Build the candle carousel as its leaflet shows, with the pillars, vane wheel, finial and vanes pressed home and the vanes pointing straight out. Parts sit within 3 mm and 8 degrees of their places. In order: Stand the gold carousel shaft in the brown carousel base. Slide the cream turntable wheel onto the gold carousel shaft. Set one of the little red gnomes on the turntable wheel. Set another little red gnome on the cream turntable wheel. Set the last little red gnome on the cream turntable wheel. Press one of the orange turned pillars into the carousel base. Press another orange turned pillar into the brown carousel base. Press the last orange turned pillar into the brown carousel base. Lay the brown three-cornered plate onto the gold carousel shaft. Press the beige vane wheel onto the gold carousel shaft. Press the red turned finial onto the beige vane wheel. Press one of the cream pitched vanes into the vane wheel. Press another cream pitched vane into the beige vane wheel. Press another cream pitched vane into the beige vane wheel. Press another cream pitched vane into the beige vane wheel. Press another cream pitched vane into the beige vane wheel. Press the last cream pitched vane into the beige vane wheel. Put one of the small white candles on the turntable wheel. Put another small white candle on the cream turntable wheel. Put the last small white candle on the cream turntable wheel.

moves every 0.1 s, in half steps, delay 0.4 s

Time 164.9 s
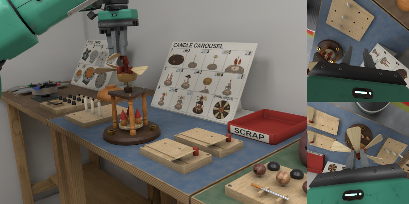C514 R475526497499600497407500536014e506460411 L463530564499600500551501586032e370480574

hold
hold
hold
R499500496
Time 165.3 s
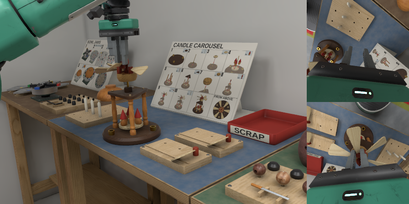C514 R475531497499600498407500536014e507462411 L463530564499600500551500586032e370480574

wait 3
R499498496500498500500
R499502496502494500500
R499506496
R499508496502498500500
R499508496
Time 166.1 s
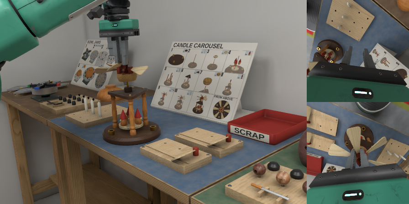C514 R475531496499600498407500536014e508462411 L463530564499600500551501586032e370480574

R500510498
R500510498
R500510498
R500506498
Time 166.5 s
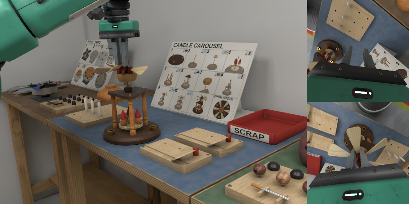C514 R475532496499600499406500533014e508463410 L463530564499600500551501586032e370480574

hold
hold
R500502498
hold
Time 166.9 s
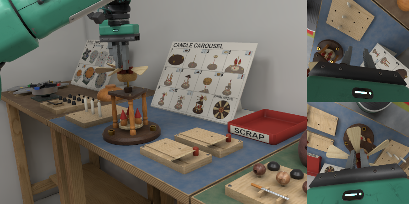C514 R475535496499600499406500533014e509464411 L463530564499600500551501586032e370480574

R500506498
R500514498e499502506
R499518496
R500518498
R502512498
R502504498
R500498498
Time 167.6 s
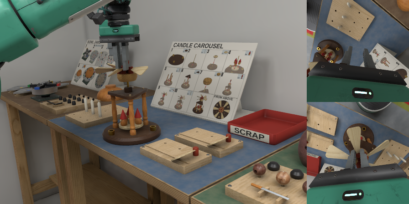C514 R475535496499600499406500533013e508463411 L463530563499600500551500586032e370479574

R500496498
hold
hold
hold
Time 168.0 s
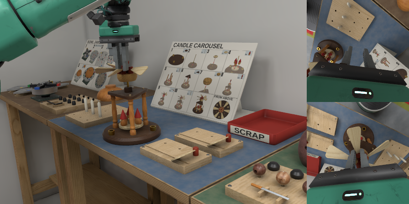C514 R475535496499600499406500533014e508463411 L463530564499600500551501586032e370480574

hold
R499498496500500500510
R497498496500500500509
hold
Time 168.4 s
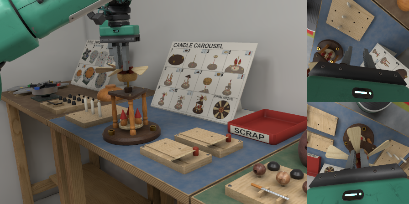C514 R475535496499600499406500533014e508463411 L463530564499600500551501586032e370479574

R500498498
hold
hold
R498494498
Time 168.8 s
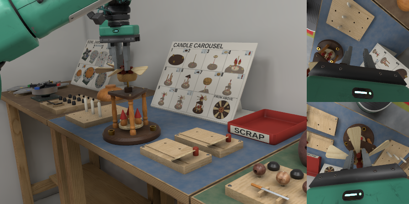C514 R475535496499600499406500533023e508463411 L463530564499600500551500586032e370479574

R498474498
R499450496
R505434491
R512432484500504500500
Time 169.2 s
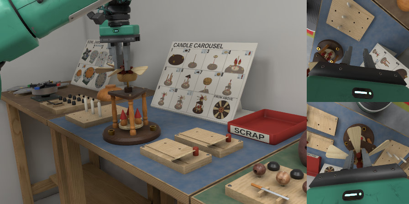C514 R475535496499600499406500533023e508463411 L463530564499600500551501586032e370479574

R534454460500512500500
R556482436500520500500
R572512421500524500500e524514413
R577532414500524500500e523522407
